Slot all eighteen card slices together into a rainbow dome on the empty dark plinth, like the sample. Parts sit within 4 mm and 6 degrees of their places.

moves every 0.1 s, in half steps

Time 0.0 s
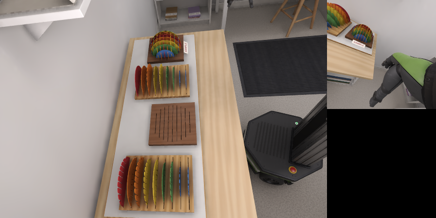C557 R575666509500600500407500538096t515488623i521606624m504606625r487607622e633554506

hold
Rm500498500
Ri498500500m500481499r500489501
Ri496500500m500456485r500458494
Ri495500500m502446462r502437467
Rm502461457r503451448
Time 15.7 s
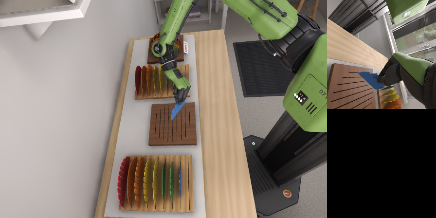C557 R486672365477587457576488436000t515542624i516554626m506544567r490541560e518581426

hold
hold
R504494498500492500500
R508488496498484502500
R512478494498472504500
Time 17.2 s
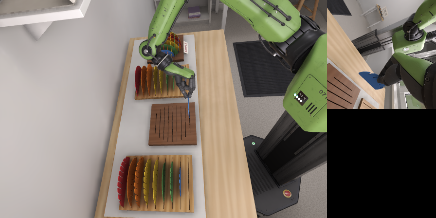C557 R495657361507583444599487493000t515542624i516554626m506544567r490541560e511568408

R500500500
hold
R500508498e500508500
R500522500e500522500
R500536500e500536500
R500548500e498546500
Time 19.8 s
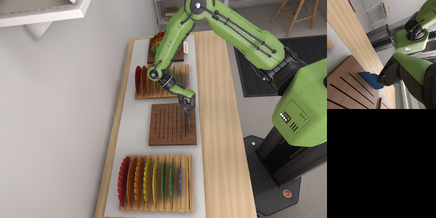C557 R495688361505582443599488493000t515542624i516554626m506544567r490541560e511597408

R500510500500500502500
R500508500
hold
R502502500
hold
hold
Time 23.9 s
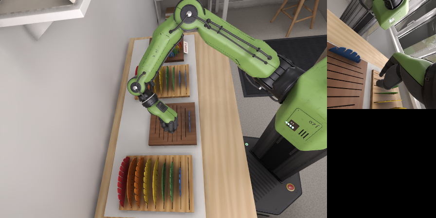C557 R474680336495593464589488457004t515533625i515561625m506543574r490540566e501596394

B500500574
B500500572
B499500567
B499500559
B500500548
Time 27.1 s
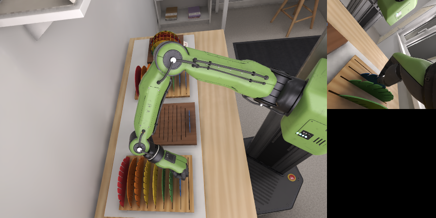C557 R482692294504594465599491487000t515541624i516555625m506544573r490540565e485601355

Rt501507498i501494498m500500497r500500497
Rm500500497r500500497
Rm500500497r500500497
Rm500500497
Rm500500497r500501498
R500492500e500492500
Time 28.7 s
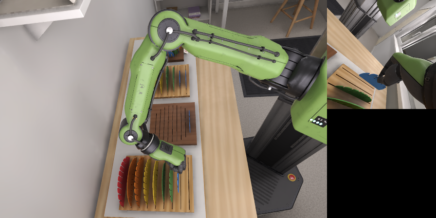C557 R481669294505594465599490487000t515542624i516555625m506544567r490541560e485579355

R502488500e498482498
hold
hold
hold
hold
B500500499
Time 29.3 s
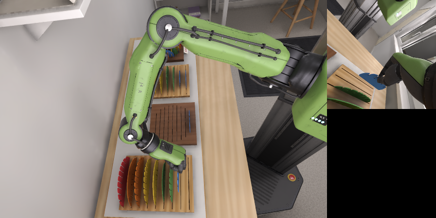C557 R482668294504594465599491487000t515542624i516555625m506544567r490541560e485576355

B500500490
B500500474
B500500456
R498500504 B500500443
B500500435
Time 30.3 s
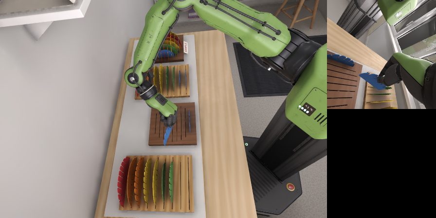C557 R475668337493594465589490456000t515542624i516555625m506544567r490541559e497577392

R500498496
hold
hold
R502500500
hold
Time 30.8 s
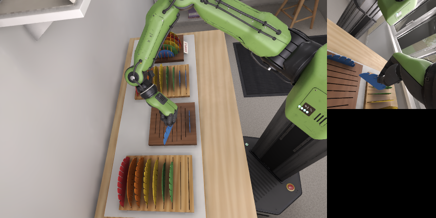C557 R475667337493594466589491456000t515542624i516555625m506544567r490541559e498576393

hold
hold
R490500508500496500500
R477500521498492500500
R459500538498486500500
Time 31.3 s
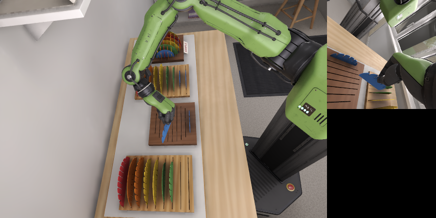C557 R472667340494593464591490459000t515542624i516555625m506544567r490541559e497577393

R448498554496478500500
R440492566496474500500
R441486572494472500500
R450480568494472500500
R462478557494476498500
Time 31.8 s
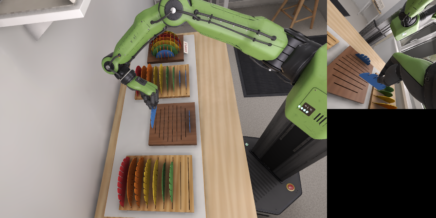C557 R458664358503591459598489483000t515542624i516555625m506544567r490541559e492585388

R473480541496482498500
R485486527496488500500
R492492512498494500500
hold
hold
hold
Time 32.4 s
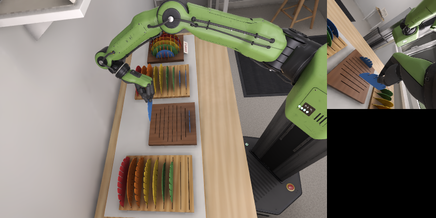C557 R455661363507590457599488490000t515542624i516555625m506544567r490541559e490589385

hold
hold
R500508500e500510498
R500524500e500524498
R500538500e500538498
R500550500e498546498
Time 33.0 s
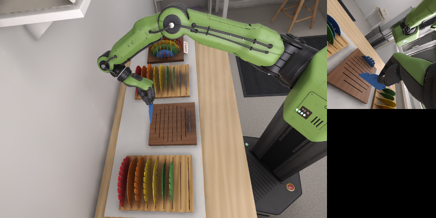C557 R455667363507590457599488490000t515542624i516555625m506544567r490541559e490593385

R500556500e498550498
R500550498e498548498
R500546498e500544498
R500544498e500544498
R500544500e500546498
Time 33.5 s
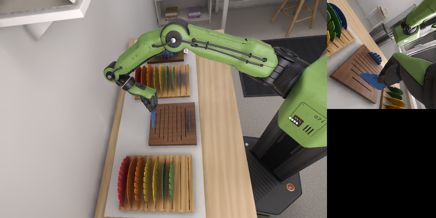C557 R455681363507590457599488490000t515542624i516555625m506544567r490541559e490606385

R498538500e500542498
R498524500e500532500
hold
hold
hold
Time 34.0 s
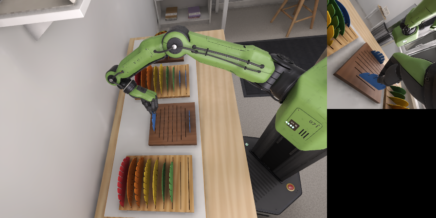C557 R455685363507590457599488490000t515542624i516555625m506544567r490541559e490613385

hold
hold
R500506498
R500510496502500502500
R500510498
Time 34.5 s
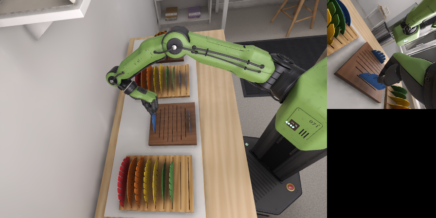C557 R455687362506591458599489490000t515542624i516555625m506544567r490541559e490613385

R500508500
R502508500
R502510500
R500510500500500502500
R500508498
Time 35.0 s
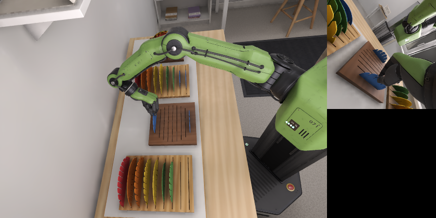C557 R455689362506591458599489490000t515542624i516555625m506544567r490541559e489614385

hold
R502502500
hold
hold
R500500502496498502500
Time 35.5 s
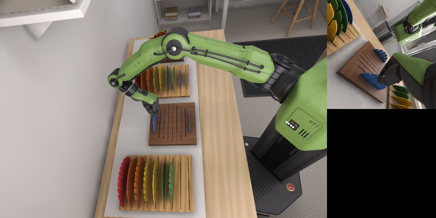C557 R455690362505590458599489490000t515542624i516555625m506544567r490541559e489614385

R500500506494498504500
R500500508494500502500
R500502506
R500502500504500498500
R498502496508500498500
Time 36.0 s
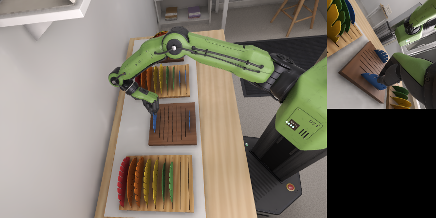C557 R455690364505590456599490491000t515542624i516555625m506544567r490541559e490615386

R498504492510500498500
R500506490510500498500t501504499i501496499
R500506490510500498500t500501500i500499500
R500506492510500498500t500499500i500501500
Rt500498500i500502500
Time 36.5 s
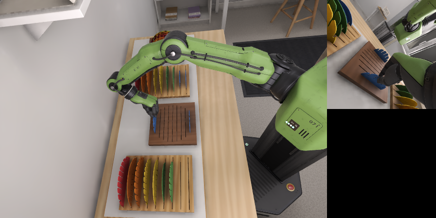C557 R455691362507593464599488490000t515541625i516556626m506544567r490541559e488615381

R502500498t500497500i500503500
R502488498500500498500t500496500i499504500
R502476498498502498500t500494500i499504500m500500502r500499503
R506468490496508500500m500500505r500499505
R513466480494516502500m500500505
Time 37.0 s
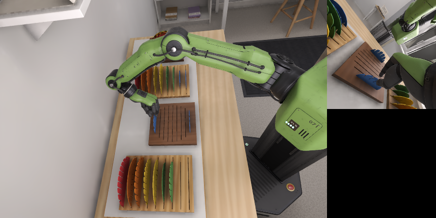C557 R455687360506593463598488486003t515534625i516561626m507544570r490540563e489612383

R527472461490528506500t500498500m500499503r500500503
R540480441484536509500m500500502r500500502
R546480430484534507500m500500502
R544478434484528503500
R534482451488518500500
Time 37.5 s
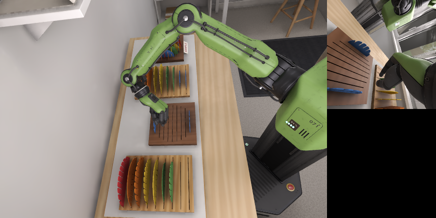C557 R464681345491588453592490462004t515533625i516561626m507543574r490540566e499603399

R523488467492512500500
R511494484
hold
R502500500498500500500
hold
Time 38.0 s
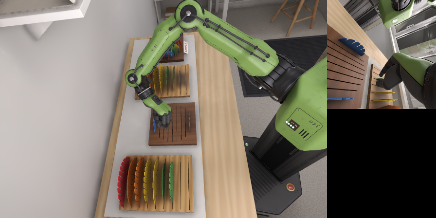C557 R467679341488586450590488458004t515533625i516561626m507543574r490540566e502602402

hold
B500500501
B500500510
R500500500 B500500525
R500500498 B500500543
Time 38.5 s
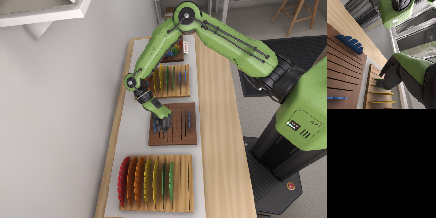C557 R467679335490586449592488462004t515533625i516561626m507543574r490540566e500603399

B500500557
B500500565
R502500498 B500500566
B500500563
B500500554
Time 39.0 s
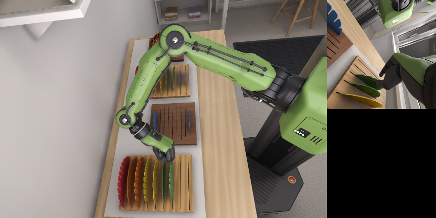C557 R470679305501586449598488483004t515533625i516561626m507543574r490540566e488603373

B500500540
B500500523
hold
R498498504
hold
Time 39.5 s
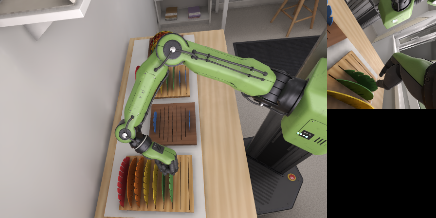C557 R473679294506586449599488491004t515533625i516561626m507543574r490540566e485603364

R500500500
hold
hold
hold
R502516500
R504532500500502502500
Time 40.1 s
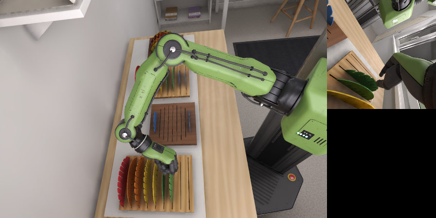C557 R473680294505586449599488490004t515533625i516561626m507543574r490540566e485603364

R502536500502504502500
R500530500
R502518500500502502500
R502506500
R500500500
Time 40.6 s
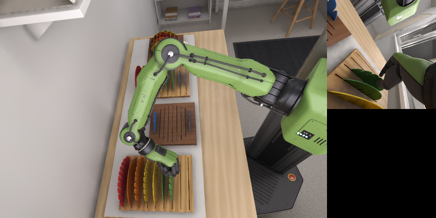C557 R474687295503586449599490488004t515533625i516561626m507543574r490540566e484605363

Rt500505500i501495500
Rt500506500i501494500
Rt500506500i501494500
Rt500506500i501494500
hold
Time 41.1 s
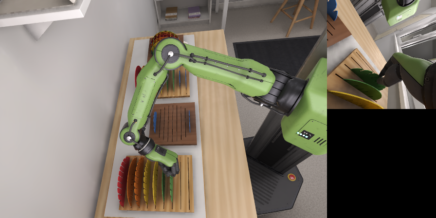C557 R473687295503586449599490488000t515540625i517554626m507543574r490540566e484605363

Rt500505498i500494498m500500499r500500499
Rt501506497i501493497m500500497r500500497
Rt501508497i501492497
Ri501493498m500500497r500500497
Rm500500497r500500497
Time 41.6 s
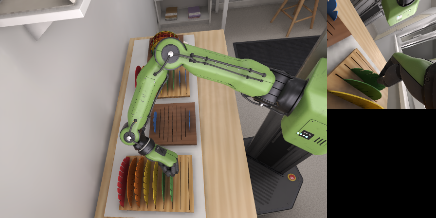C557 R473687295503586449599490488000t515540624i516553626m507543570r490540562e484605363

R500492500m500500497e500492500
R500478500e500478500
R500462500m500501498r500501498e500462500
R502450500e500454500
R502442500e502450500
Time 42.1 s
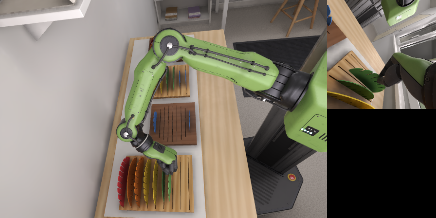C557 R473678294503586449599490488000t515540624i516553626m507544567r490541559e484598363

R502446500e502452500
R500452502e500454500
R500454502e500456500
R502454502e500456500
R502456500e500456500
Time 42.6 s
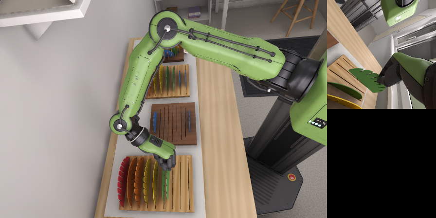C557 R473666294503586449599489488000t515540624i516553626m507544567r490541559e484585364

R502462500e498458498
R502476502e498468498
R500490502e500488498
hold
hold
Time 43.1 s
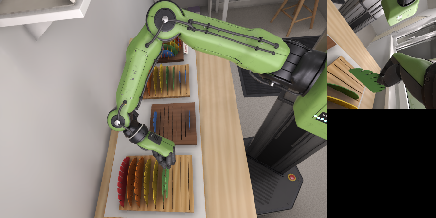C557 R473661295503586449599489488000t515540624i516553626m507544567r490541559e484579363

R500498498
hold
B500500498
B500500490
B500500477
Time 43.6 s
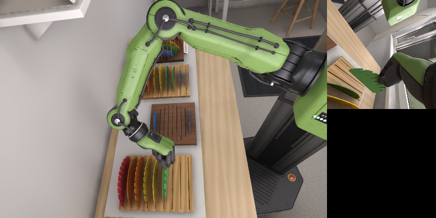C557 R473660297502586449599490486000t515540624i516553626m507544567r490541559e484579364

B500500461
R500498504 B500500448
B500500438
R500500502 B500500431
B500500427
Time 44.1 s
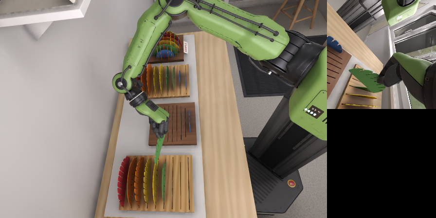C557 R467660327491586450593490466000t515540624i516553626m507544567r490541559e492579388

B500500426
B500500429
B500500434
B500500442
B500500452
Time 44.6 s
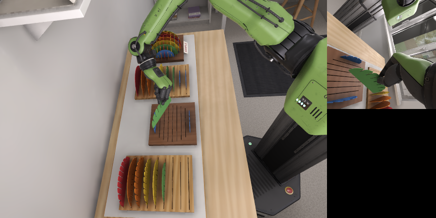C557 R469660361479586453582490444000t515540624i516553626m507544567r490541559e509579415

B500500466
B500500480
hold
R500500496
hold
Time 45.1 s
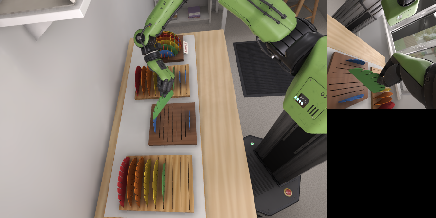C557 R471660367477586455579490440000t515540624i516553626m507544567r490541559e515579421

hold
hold
R508502498500494500500
R516504493500484500500
R528508489500472500500
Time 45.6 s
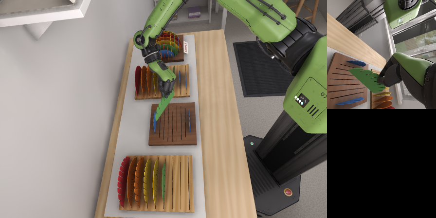C557 R473661367479586454582490444000t515540624i516553626m507544567r490541559e514578420

R539510485498464500500
R545512482496458498500
R549510484494454496500
R546508486494458496500
R540506489492464494500
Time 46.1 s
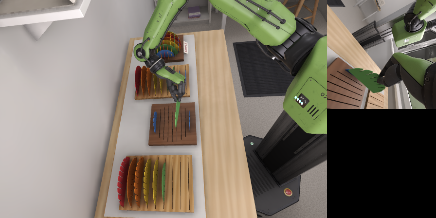C557 R486664362502584445597486482000t515540624i516553626m507544567r490541559e508576410

R532504491494474494500
R522504495496484496500
R510502498498492498500
Rt500507498i501492497r500501500
hold
